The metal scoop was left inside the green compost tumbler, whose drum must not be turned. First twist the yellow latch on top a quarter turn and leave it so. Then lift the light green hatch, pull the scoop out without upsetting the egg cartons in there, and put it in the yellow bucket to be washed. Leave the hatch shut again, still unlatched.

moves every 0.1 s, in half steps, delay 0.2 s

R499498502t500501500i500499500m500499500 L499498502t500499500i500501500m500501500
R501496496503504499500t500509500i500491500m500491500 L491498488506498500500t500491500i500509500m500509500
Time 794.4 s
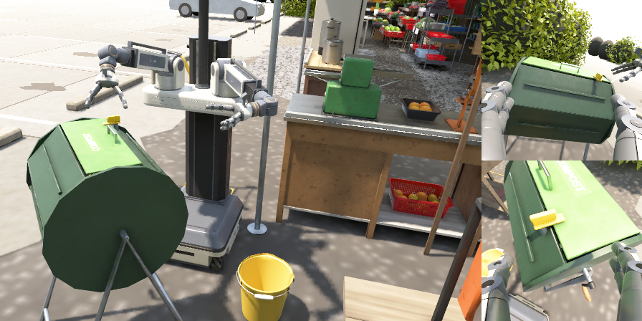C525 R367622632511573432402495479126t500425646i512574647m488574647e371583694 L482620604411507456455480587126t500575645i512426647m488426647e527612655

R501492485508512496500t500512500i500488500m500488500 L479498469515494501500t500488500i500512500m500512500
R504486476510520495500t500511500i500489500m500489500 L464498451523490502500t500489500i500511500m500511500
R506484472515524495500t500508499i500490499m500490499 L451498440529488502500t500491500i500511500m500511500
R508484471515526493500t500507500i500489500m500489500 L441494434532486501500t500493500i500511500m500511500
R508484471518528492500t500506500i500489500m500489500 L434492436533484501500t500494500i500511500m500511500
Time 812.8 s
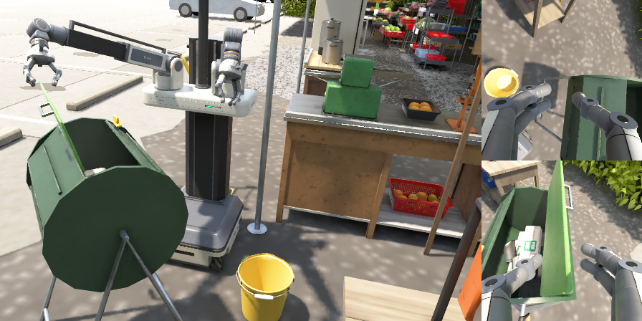C525 R327589594529565430416482448050t500466646i512533647m488533647e322559655 L493599590497587451424466445027t500523646i512478646m488478646e494556644

R607502515528502506500
R610514518528502506500m500496500 L502498501
R607530515528502504500m500495501
R594556510529502502500m500496501 L501500498
R575570505527500503500m500498501
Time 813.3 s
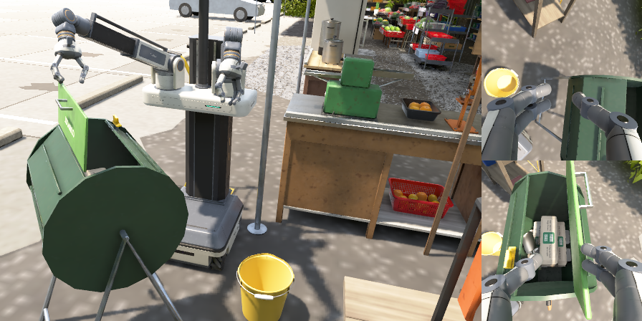C525 R355590599522582447415489448050t500466646i512533647m488533646e351550651 L493599591497587451424466445027t500523646i512478646m488478646e494556644

R546582502522500504500m500500501
R521594495516500502500m500501500
R503598492513502500500
R496596492510502501500
R494588494509500503500
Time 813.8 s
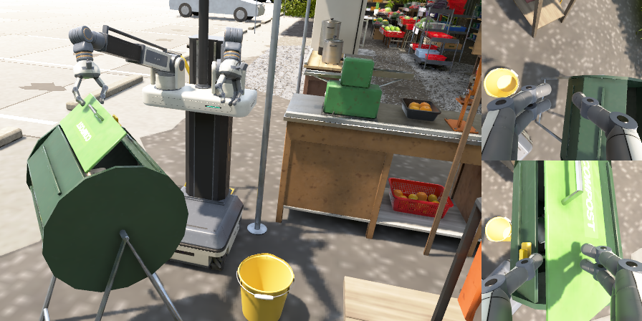C525 R365610598520590461415497447051t500465646i512533647m488532647e361561645 L493599590497587451424466445027t500523646i512478646m488478646e494556644

R491586495509500503500t500503500i500499500
R493580495509502499500t500509499i500496499m500491500
R496572499510502497500t500513498i500494499m500486500
R499500497500500500500m500487501
R495498496t500521497i500496499m500488502
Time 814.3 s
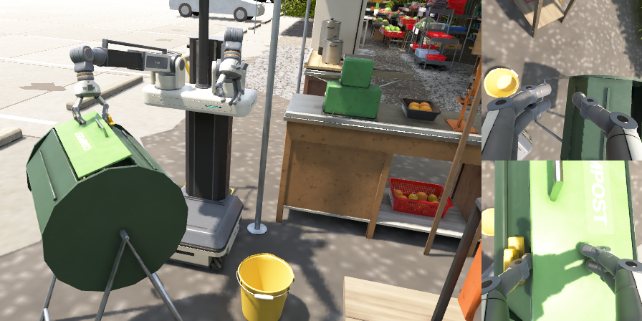C525 R364626597517593466415497447064t500454646i512531646m488539644e362575640 L493599591496587450424466445027t500523646i512478646m488478646e494556644

Rt500523497i500497499
hold
R498506499t500520498i500497500m500486500
Rt500520497i500497500m500485499
R498506499t500521497m500483499
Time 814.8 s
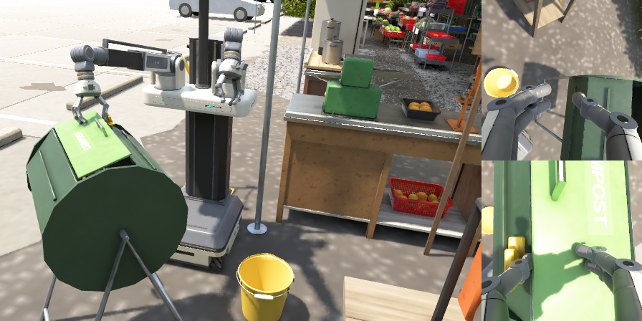C525 R364625597516593466416495447058t500457646i512526645m488539646e362575640 L493599591496587451424466445027t500523646i512478646m488478646e494556644

R498504499
R498502499
R498500499
R498500499
R497500501
R499500502
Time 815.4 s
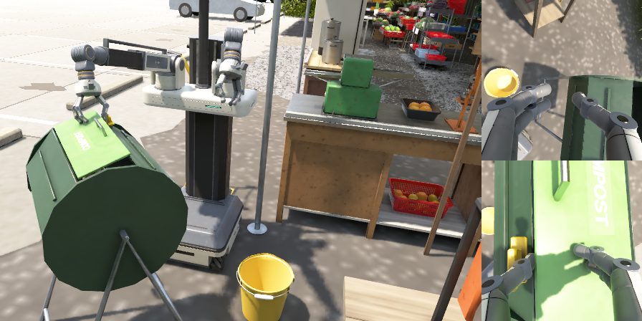C525 R364625597516593466415495447054t500461646i512524645m488540646e363574640 L493599591496587451424466445027t500523646i512478646m488478646e494556644

R499498502
R499496502
R497496501t500513497m500484498
R494490498501500498500t500511498i500501500m500485499
R491480497497500503500t500508498i500503500m500487499
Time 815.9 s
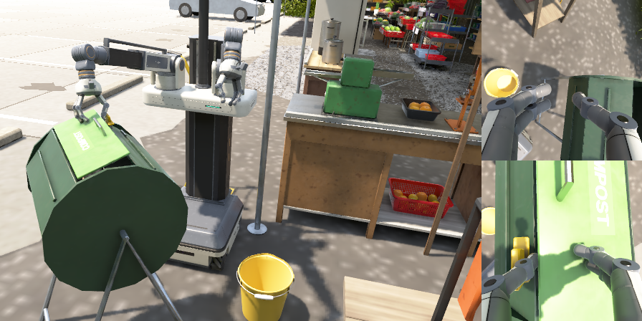C525 R365624597516593465415495447050t500464646i512524645m488540646e363574641 L493599590496587451424466445027t500523646i512478646m488478646e494556644

R485466495492502512500t500506499i500504501m500490500
R482456491486502521500t500504499i500505501m500496500
R478450490484500528500t500500501i500507501m500504500
R478452490480500531500m500505501
R478456490480500533500
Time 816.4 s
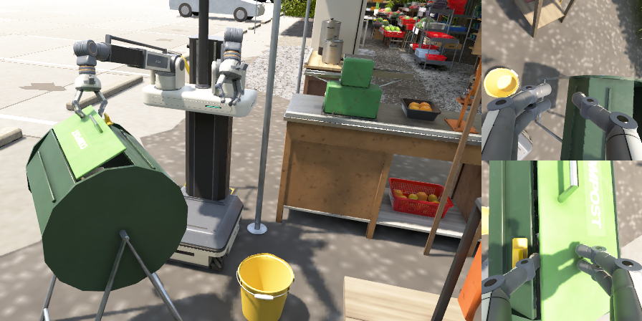C525 R363619596508592461416485448045t500466645i512527646m488528646e366570642 L493599590496587451424466445027t500523646i512478646m488478646e494556644

R480462491480500531500
R482468491481500529500t500503499
R484474492484500526500t500503499
R487480493486500522500t500503499
R489484496489500519500
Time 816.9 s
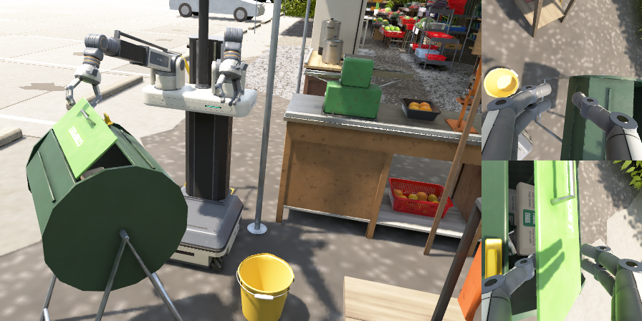C525 R357609592484583446424455453052t500464646i512532646m488533647e373566648 L493599590497587451424466445027t500523646i512478646m488478646e494556644

R494490498492500512500t500503500
hold
R499498502
hold
Rt500501500i500496501m500495500
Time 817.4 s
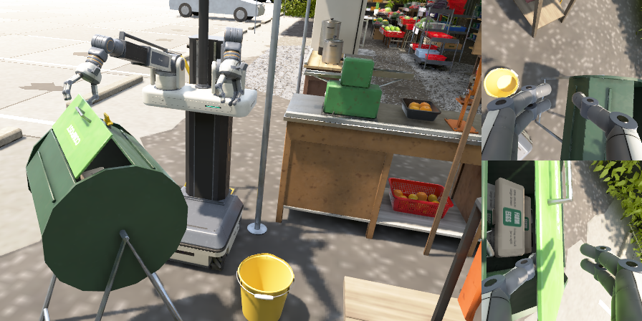C525 R355606591473575440431441457050t500465646i512532646m488533647e377567651 L493599590497587451424466445027t500523646i512478646m488478646e494556644

Rm500494500
Rt500500499i500495500
Rt500500499i500494500m500494500
Rt500501500i500494500m500494500
Rt500500501i500494500m500494500
Ri500494500m500494500
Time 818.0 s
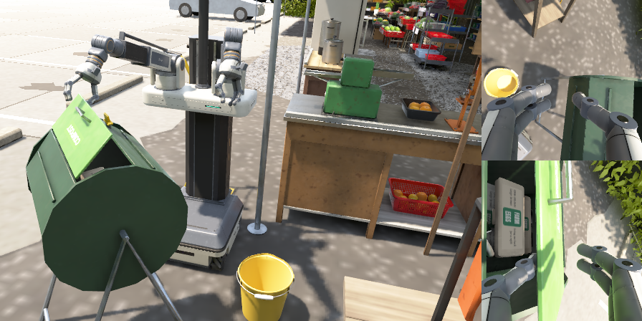C525 R354606591473575440431441457045t500465645i512528647m488527647e377567651 L493599590497587451424466445027t500523646i512478646m488478646e494556644

Ri500494500m500494500
Ri500494500m500494500
Ri500494500m500494500
Ri500494500m500494500
Ri500494500m500494500
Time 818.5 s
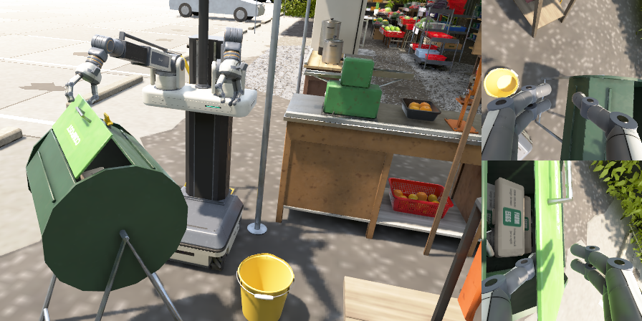C525 R354606591473575440431441457037t500465646i512519647m488519647e377567651 L493599590497587451424466445027t500523646i512478646m488478646e494556644

Rt500500499i500494499m500494499
Ri500494499m500494499
Ri500494500m500494500
Rm500495500
Ri500495500m500495500
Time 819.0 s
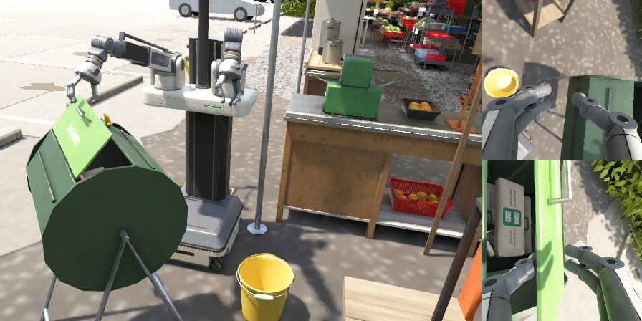C525 R354606591473575440431441457029t500464646i512510646m488510647e377567651 L493599590497587451424466445027t500523646i512478646m488478646e494556644

Rt500504500i500498499m500498499
Rt500513498i500493496m500494496
Rt500522495i500488493m500488493
Rt500526491i500485491m500485491
Rt500519493
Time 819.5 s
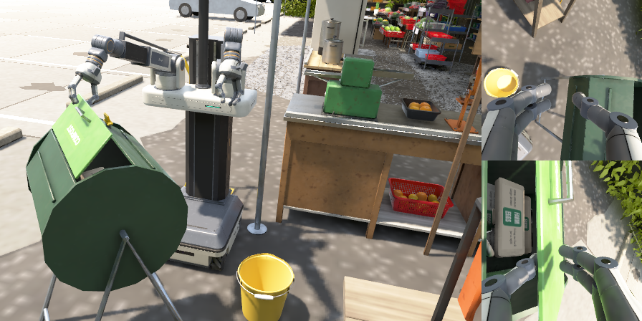C525 R355606591473575440431441457016t500469645i512503645m488502645e377567651 L493599590497587451424466445027t500523646i512478646m488478646e494556644

Rt500519493i500487495m500486494
Ri500487495
Rm500486494
Rt500520492i500486493m500485493
Rt500521492
Rt500522491
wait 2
R504496506499500502500
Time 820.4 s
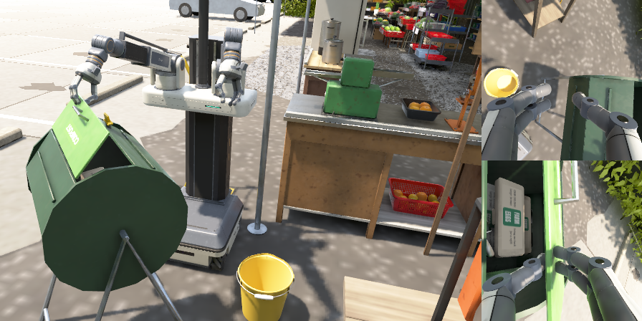C525 R355606591473575440431441457002t500477644i512496643m488496644e377567651 L493599590497587451424466445027t500523646i512478646m488478646e494556644

R510496508
R515496512499500504500
R520494516496500505500i500486492m500485491
R524492517495500507500
R524492517496500505500
R522492514496500505500
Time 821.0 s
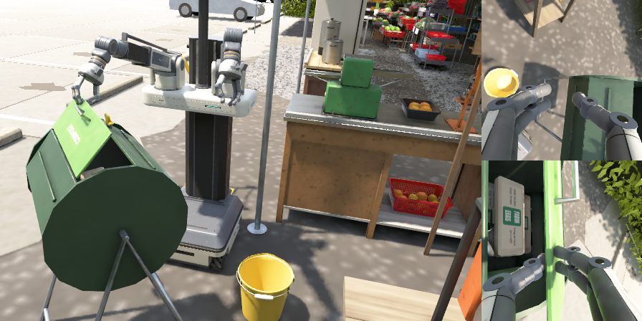C525 R357606592471574439433439458002t500477644i512496644m488497644e380569653 L493599590497587451424466445027t500523646i512478646m488478646e494556644

R521492514496500505500
R519492513497498503500
R517492512497498503500
R515492512
R514494509499500502500
